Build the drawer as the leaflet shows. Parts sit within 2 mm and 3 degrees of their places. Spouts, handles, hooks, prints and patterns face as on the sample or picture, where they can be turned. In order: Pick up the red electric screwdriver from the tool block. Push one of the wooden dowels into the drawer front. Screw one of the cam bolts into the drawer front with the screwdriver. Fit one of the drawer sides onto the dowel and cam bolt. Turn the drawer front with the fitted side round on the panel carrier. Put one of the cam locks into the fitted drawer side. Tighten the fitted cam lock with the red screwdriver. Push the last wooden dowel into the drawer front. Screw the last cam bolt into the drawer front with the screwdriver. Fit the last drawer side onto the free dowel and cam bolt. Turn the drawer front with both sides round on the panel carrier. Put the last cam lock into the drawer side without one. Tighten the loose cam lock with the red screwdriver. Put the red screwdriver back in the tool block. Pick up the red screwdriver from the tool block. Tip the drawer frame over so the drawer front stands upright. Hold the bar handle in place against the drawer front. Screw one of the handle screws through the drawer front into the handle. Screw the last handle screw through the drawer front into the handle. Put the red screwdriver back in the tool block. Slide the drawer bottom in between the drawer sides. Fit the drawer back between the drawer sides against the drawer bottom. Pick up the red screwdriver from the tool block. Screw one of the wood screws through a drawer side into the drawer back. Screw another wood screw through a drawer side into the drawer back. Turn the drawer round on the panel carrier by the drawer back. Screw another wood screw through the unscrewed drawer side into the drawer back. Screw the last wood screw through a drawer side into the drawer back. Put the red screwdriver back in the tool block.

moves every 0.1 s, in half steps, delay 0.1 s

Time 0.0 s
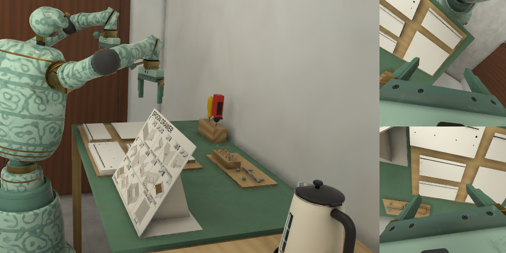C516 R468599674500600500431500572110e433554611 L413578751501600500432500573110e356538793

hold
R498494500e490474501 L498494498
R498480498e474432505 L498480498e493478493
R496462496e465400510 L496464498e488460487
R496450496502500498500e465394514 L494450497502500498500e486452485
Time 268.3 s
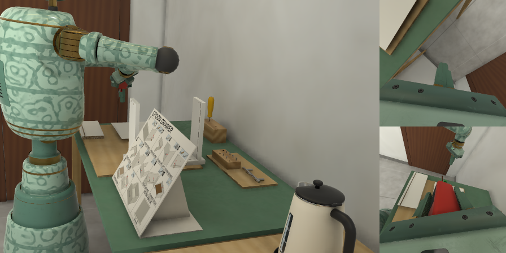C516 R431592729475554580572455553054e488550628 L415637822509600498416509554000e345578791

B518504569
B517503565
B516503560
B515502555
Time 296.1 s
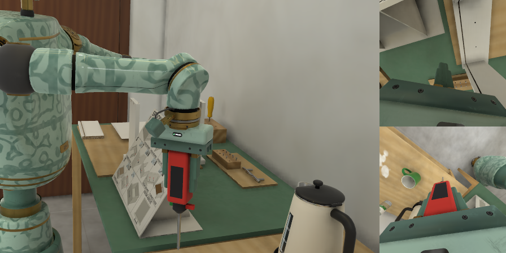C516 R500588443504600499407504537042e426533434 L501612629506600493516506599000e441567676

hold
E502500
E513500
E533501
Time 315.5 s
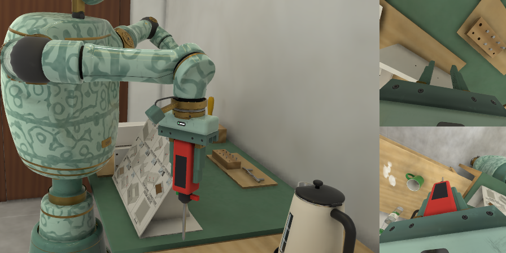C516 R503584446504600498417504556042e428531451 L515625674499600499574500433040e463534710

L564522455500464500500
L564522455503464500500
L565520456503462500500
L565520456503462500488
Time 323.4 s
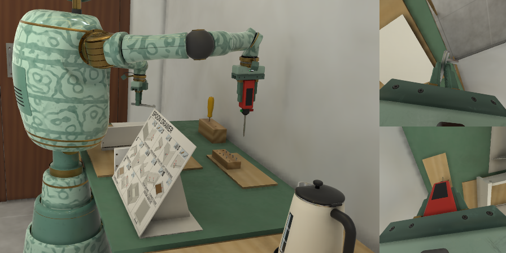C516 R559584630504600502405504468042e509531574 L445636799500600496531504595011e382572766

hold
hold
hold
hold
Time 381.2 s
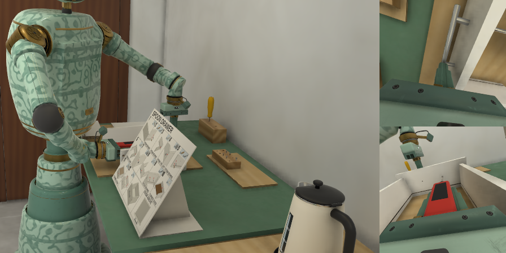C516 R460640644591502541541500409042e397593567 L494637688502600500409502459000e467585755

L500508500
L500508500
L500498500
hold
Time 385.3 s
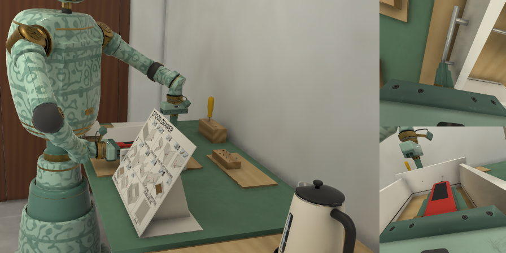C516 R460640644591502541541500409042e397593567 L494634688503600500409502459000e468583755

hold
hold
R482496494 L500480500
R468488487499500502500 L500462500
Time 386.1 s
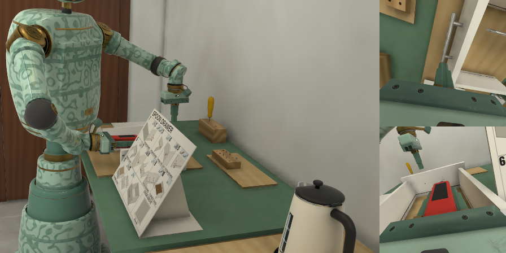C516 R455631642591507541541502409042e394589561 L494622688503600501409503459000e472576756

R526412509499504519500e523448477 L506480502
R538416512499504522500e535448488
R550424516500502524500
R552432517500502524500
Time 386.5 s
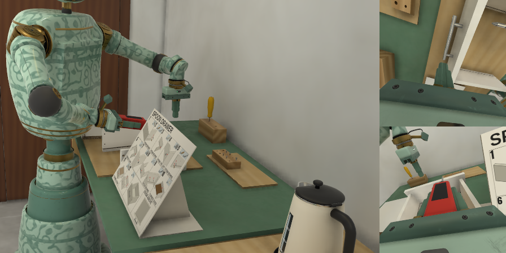C516 R462613643590521539538508408042e399577556 L495619688503600502409504459000e474573755

R545440513500502517500
R537446507501502513500
R525460503500502510500
R518470503500502507500
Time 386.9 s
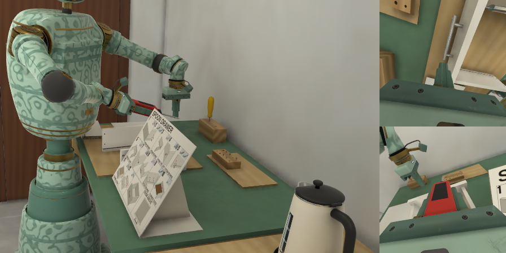C516 R471600646586534538536512407042e409564557 L495619688503600502409504459000e474573755

R509482501
R503492500
hold
hold
hold
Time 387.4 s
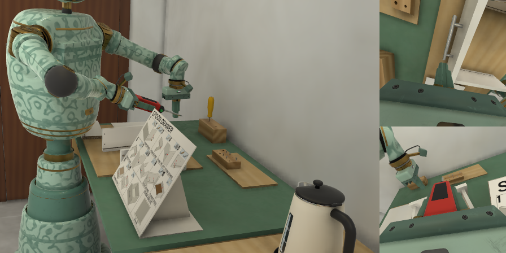C516 R473598646586535537535513407042e411562557 L495619688503600502409504459000e473573755

hold
hold
R500500500
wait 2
R497498500
hold
B500500502
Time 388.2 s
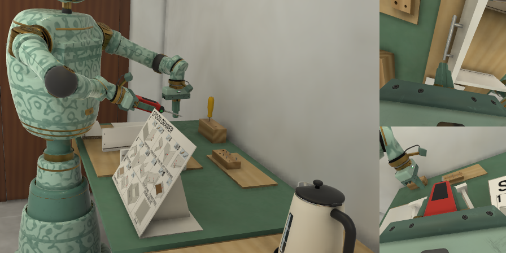C516 R473599646586535537535513407042e410562557 L495619688503600502409504459000e473573755

B500499509
B501498520
B502497531
B502497541
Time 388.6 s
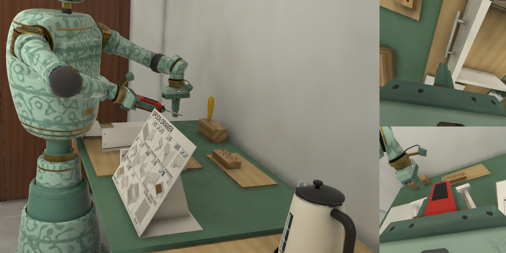C516 R474599649584535541539513409042e414562557 L495619692503600502411504455000e471573757

B503496550
B503495557
B503494564
B504494570
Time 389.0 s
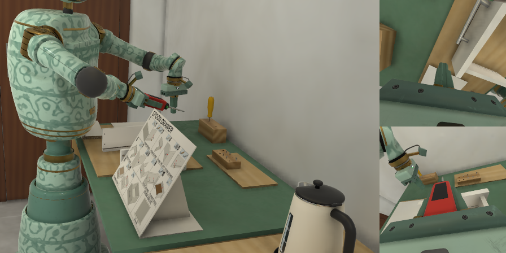C516 R478599663577535553552513416042e431562563 L492619709502600503419504442000e460573769

B504494576
B504494578
B504493580
B505493580
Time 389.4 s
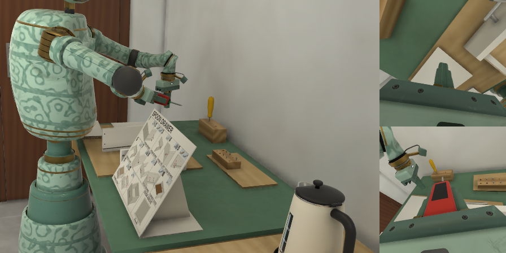C516 R480599684563535569570513430042e456562575 L483619732502600503434504425000e438573783

B505494579
B504494577
B504494573
B504494568
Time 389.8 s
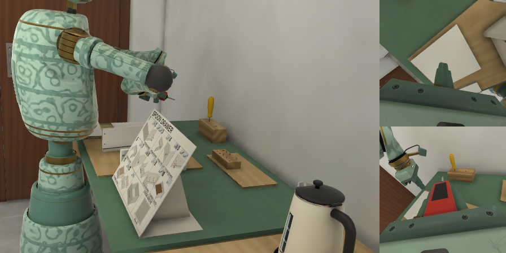C516 R476599708543535583586513450042e484562600 L466619755501600503456504410000e407573793

B503495561
B502495554
B502496545
B502497536
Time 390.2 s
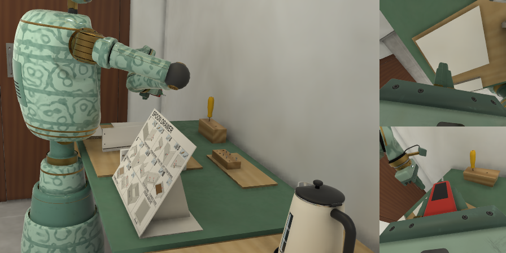C516 R470599721530535589592513464042e494562613 L454619766500600504470504405000e392573795

B502498526
B501499515
hold
hold
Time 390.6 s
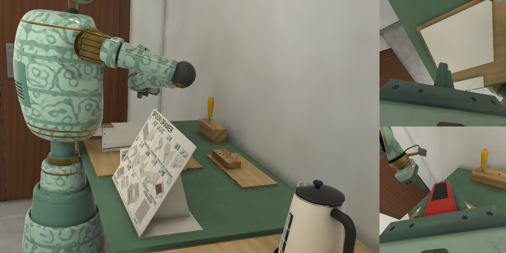C516 R468599727524535591595513470042e499562623 L449619770500600504476504403000e382573795

hold
hold
hold
hold
R515498487496504504500
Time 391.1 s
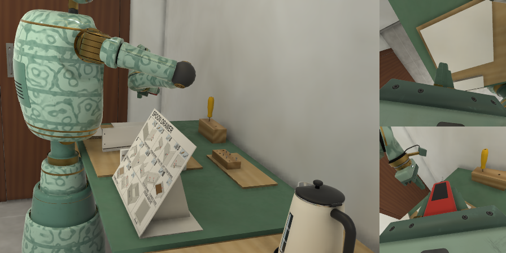C516 R468599727524535591595513470042e499562622 L449619770500600504476504403000e382573795

R535500474490508508500
R552502459485510513500
R564504451481514515500
R573504442477518517500
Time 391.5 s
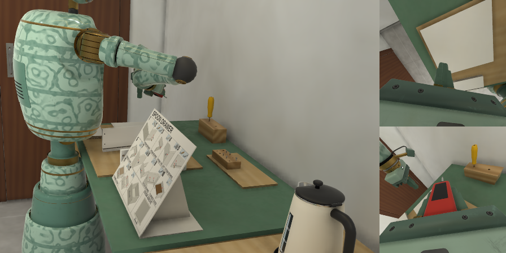C516 R478600719527546584591518461042e500555613 L449619770500600504476504403000e382573795

R581506436475518519500
R585508432475518519500
R585508430475520519500
R583508428473520519500e484440461
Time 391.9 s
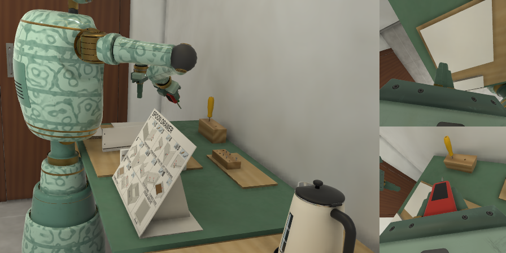C516 R496602705529565570581522446042e498542600 L449619770500600504476504403000e382573795

R581508428473520519500e484444469
R581506428475520519500e484464467
R581508426475520519500e489484473
R581510426473518521500e491496478
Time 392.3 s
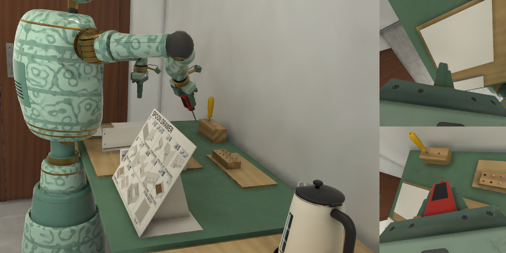C516 R513604689527581552569522431042e494534593 L449619770500600504476504403000e382573795

R581508426473518521500e498500490
R579506426473518519500e500494498
R579506426473518519500e505488512 Le500498500
R579506426473520519500e509490526
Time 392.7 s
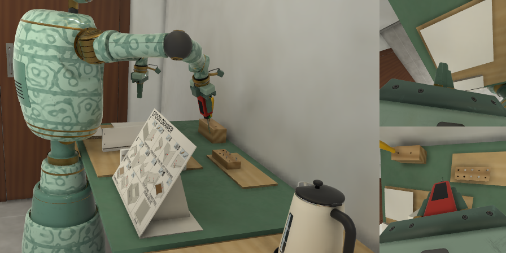C516 R530606674519593533556517419042e494533592 L449619770500600504476504403000e382573795

R579506428473520519500e511494529
R579502430473518519500e518500539
R575500432473518517500e518512547
R567500441475516515500e519516551
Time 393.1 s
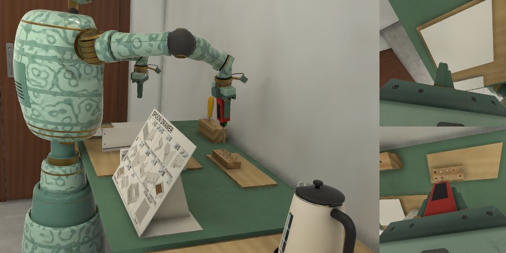C516 R547607659507599513542509410042e497534599 L449619770500600504476504403000e382573795

R558502451479512513500e517512555
R542500466485508511500e515510551
R529498475488506507500e510510538
R513498485492504502500
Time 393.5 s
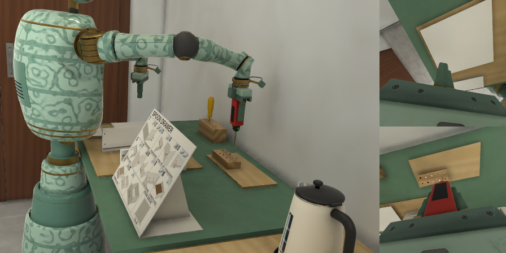C516 R556607651499600502535502406042e499536608 L449619770500600504476504403000e382573795

hold
hold
R498496500500500500500
hold
R498498500
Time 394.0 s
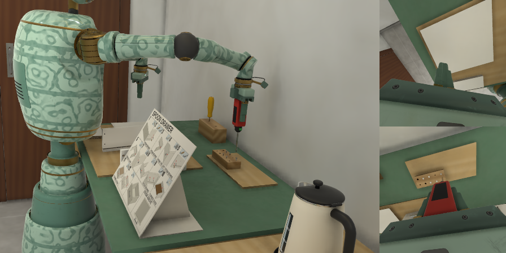C516 R557607650499600500534500406042e500536610 L449619770500600504476504403000e382573795

hold
hold
R502508506
R504520510
R504524510
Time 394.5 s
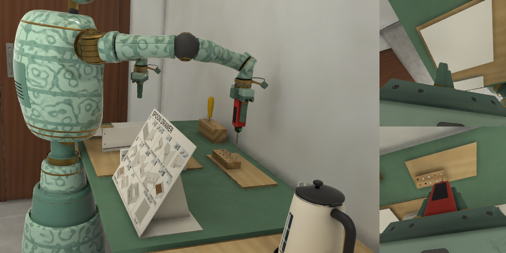C516 R557608651499600500534500406042e500537611 L449619770500600504476504403000e382573795

R502522506
R500514502
R500508500
R500506500
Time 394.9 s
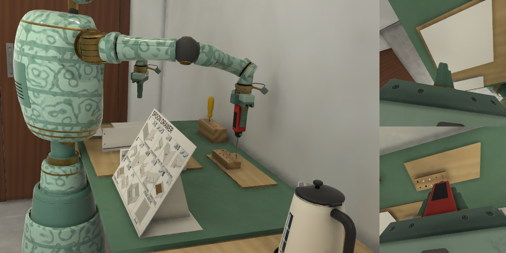C516 R558613652499600500534500406042e501540613 L449619770500600504476504403000e383573795

R498506500
R498508498
hold
hold
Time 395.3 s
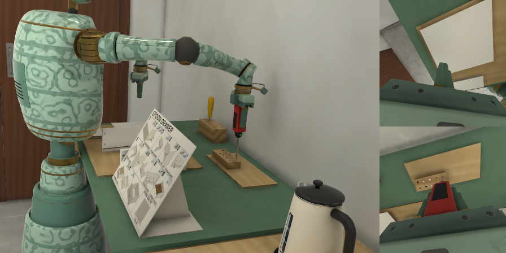C516 R558614652499600500534500406042e501541614 L449619770500600504476504403000e382573795

hold
hold
R500498500
R500492500
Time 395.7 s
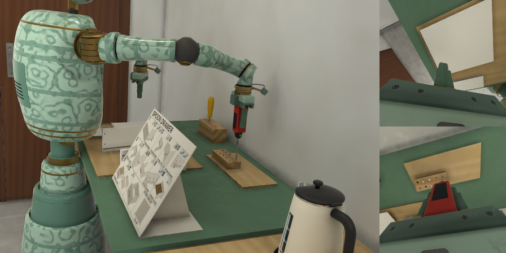C516 R558614652499600500534500406042e501541614 L449619770500600504476504403000e382573795

hold
R500492500
R500496500
R500502500
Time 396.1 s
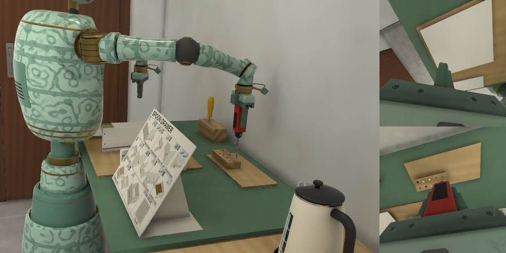C516 R559613652499600500534500406042e501541614 L449619770500600504476504403000e383573795

R500504500
R498504500
hold
R498504498
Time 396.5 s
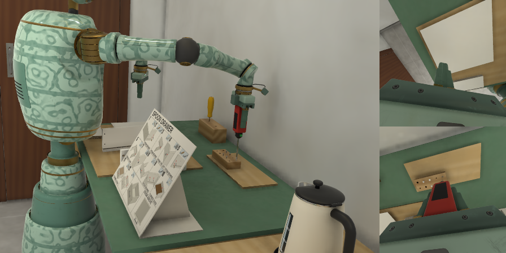C516 R559614652499600500534500406042e501541614 L449619770500600504476504403000e382573795

hold
hold
hold
R500498500
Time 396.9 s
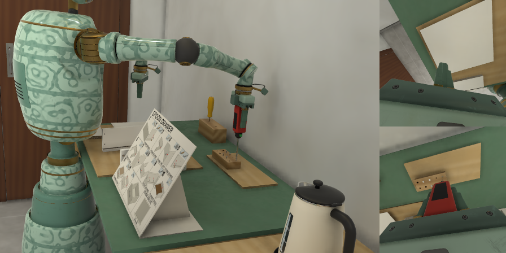C516 R559614652499600500534500406042e501541614 L449619770500600504476504403000e382573795

R500492498
R498492498
R494492498
R494498500
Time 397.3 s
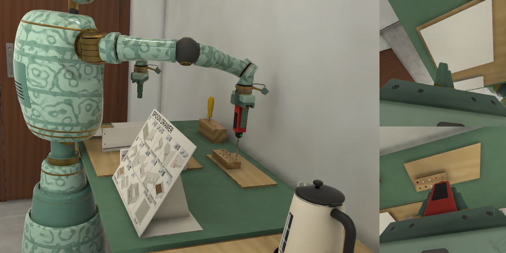C516 R559614652499600500534500406042e501541613 L449619770500600504476504403000e383573795

R496502500
R498504500
R498504500
hold
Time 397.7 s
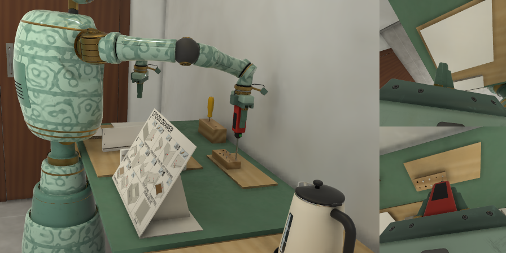C516 R558614652499600500534500406042e501541613 L449619770500600504476504403000e382573795

R498504498
R500506498
hold
hold
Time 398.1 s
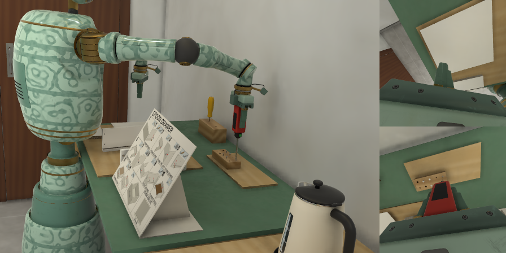C516 R558614652499600500534500406042e501541613 L449619770500600504476504403000e382573795

hold
R498498498
R498492500
R500492498
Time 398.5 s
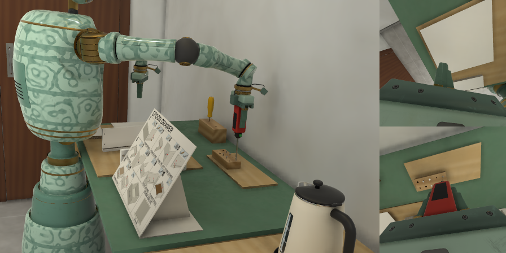C516 R558614652499600500534500406042e501541613 L449619770500600504476504403000e382573795

R500492498
R500498498
R500502500
R500504500
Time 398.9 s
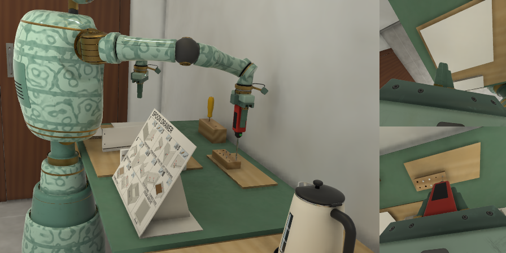C516 R559614652499600500534500406042e501541613 L449619770500600504476504403000e383573795

R498504500
R498504498
hold
R500506498
